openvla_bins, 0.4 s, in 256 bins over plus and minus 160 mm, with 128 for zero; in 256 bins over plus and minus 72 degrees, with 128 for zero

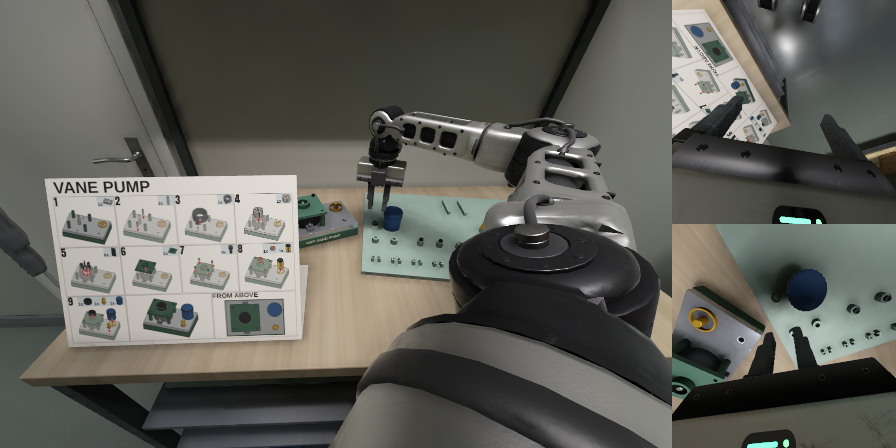R 111 -51 638, 0 81 59, 94 19 -26, 26. L -309 60 173, 0 81 59, -61 46 -64, 110. Base. Head -52 36. Camera 439, 0 -81 -59

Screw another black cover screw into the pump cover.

194 151 116 128 60 79 59 128 128 128 128 128 128 255 128 128 128 128 128
